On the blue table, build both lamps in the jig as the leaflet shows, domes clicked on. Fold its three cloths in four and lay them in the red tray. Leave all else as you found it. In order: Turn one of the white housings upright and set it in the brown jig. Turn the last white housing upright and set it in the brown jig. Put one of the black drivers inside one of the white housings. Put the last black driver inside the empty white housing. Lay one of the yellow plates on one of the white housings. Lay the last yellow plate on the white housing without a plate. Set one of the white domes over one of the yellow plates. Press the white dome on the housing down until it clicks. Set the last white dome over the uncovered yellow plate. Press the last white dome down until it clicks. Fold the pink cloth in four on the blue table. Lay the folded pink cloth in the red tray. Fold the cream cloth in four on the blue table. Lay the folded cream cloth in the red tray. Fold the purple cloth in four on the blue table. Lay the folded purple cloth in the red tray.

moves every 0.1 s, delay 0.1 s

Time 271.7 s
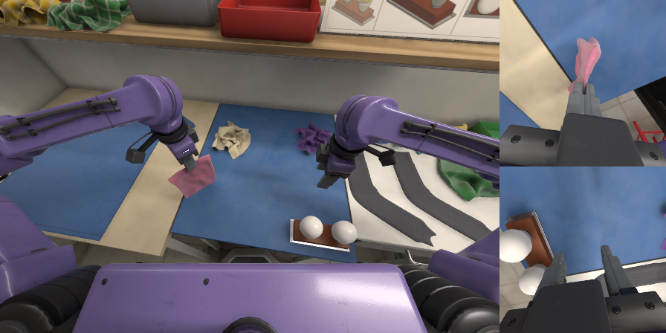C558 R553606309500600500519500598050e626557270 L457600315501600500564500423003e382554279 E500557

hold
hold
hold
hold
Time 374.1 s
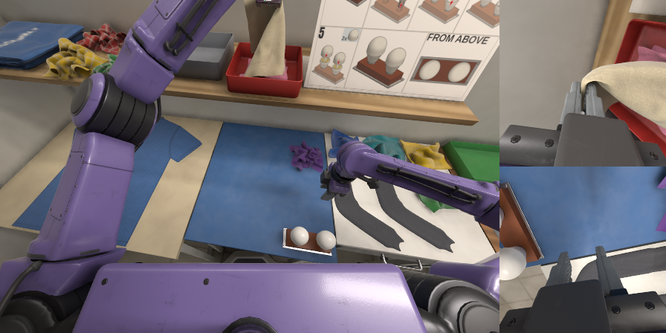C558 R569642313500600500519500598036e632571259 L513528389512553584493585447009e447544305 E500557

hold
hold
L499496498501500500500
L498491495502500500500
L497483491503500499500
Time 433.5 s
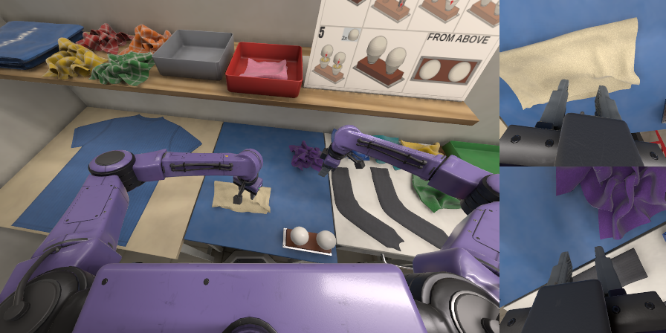C558 R582659346500600500551500586034e622575279 L501657318499600500589501454039e420591305 E500557

L529507500500480499500e528503505
L529510499500482499500e527506503
L527513499500484500500e528507502
L523512498501487500500
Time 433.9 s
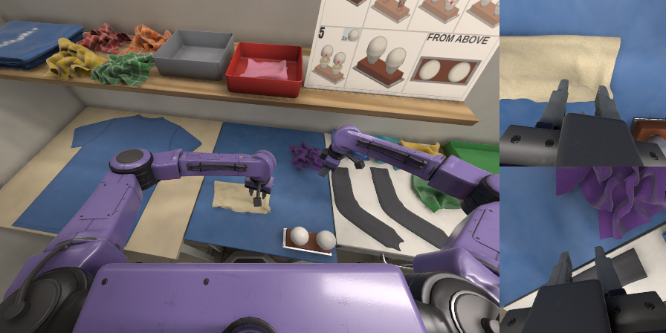C558 R582659346500600500551500586034e622575279 L510659318500600500596500473039e428592307 E500557

L517510499501491500500
L510505499501495499500
hold
L501500499
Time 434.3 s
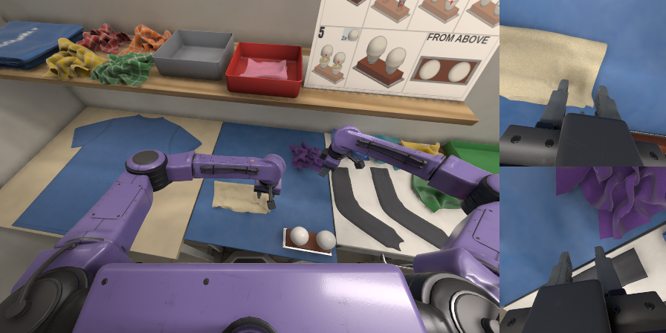C558 R582659346500600500551500586034e622575279 L517663318499600500599501486039e435593307 E500557

L500500499500500500500
hold
L500501500
L500507501500500501500
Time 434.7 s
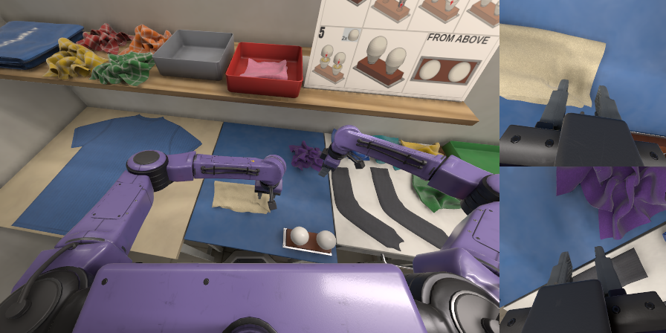C558 R582659346500600500551500586034e622575279 L517663317500600500599500487039e435593307 E500557

L501514502500500503500
L501518502
L501518501e506511496
L500515500
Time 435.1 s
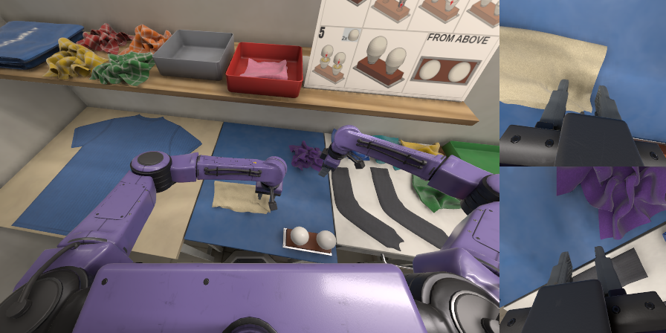C558 R582659346500600500551500586034e623575279 L517667318497600500599503487039e438594307 E500557

L500512499
L500509500
L500508500
L500506500
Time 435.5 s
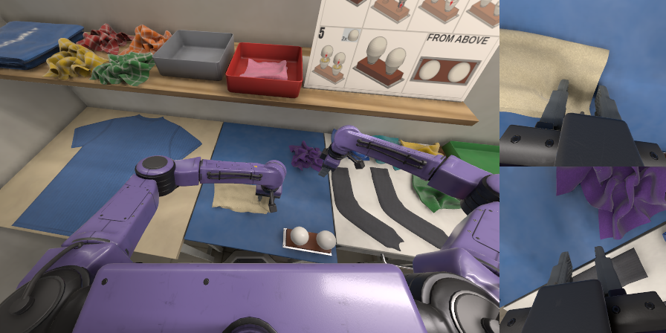C558 R582659346500600500551500586034e623575279 L518672318497600500599503487039e439598305 E500557

L500505500500500500495
L499504500
L497504500499500500494
L496504500499500500494
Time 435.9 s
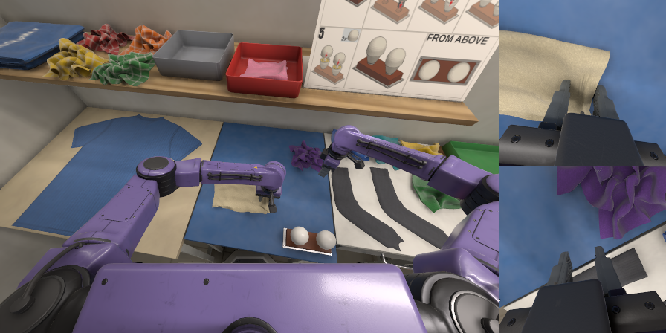C558 R582659346500600500551500586034e623575279 L517673318497600500599503487032e439598306 E500557

L496504500499500500494
L496504500500500500494
L496504500
hold
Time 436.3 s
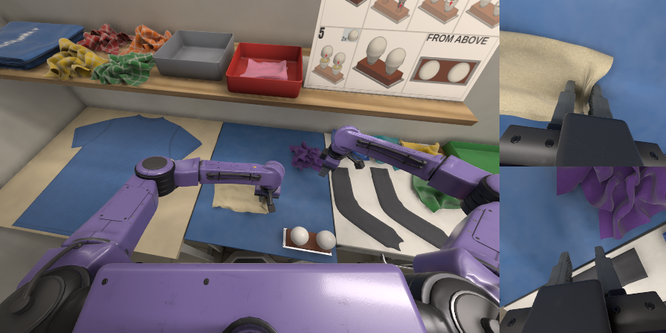C558 R582659346500600500551500586034e623575279 L516673318497600500599503487023e438598306 E500557

hold
hold
L496504500499500500496
L495504501
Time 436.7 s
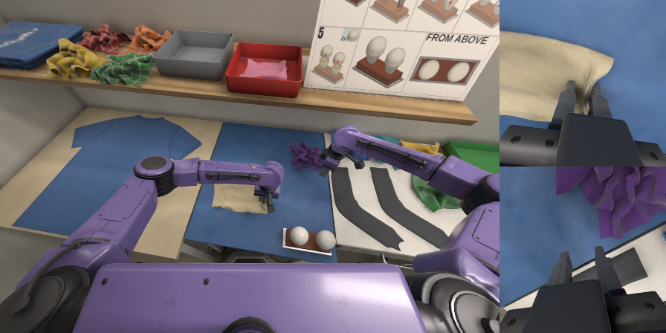C558 R582659346500600500551500586034e622575279 L516673319497600500599503487019e437598306 E500557

L495504501500500500496
L495504501500500500500
L495504501500500500496
L494504501
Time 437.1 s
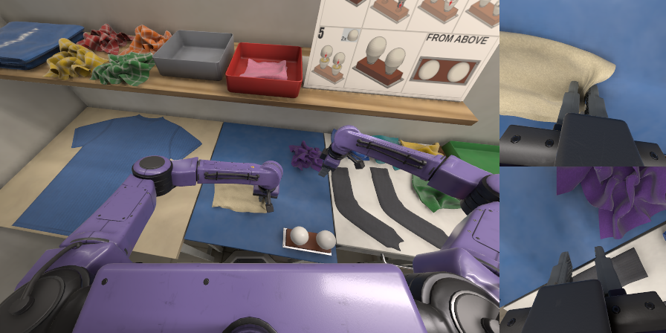C558 R582659346500600500551500586034e622575279 L515673319497600500599503487014e436597306 E500557

L494504501500500500497e495505498
L494504501
L495504501500500500497
hold
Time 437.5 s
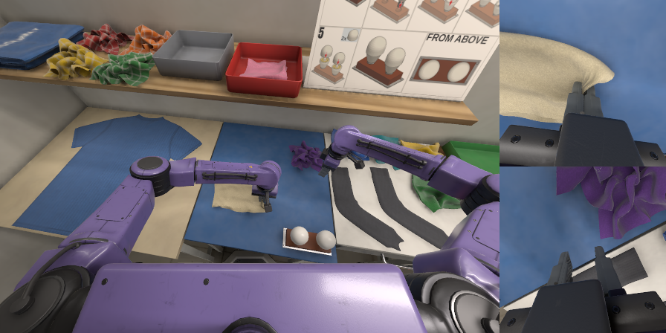C558 R582659346500600500551500586034e622575279 L514673319498600500599502487005e434598305 E500557

hold
L498504500
hold
L498504500499500501506
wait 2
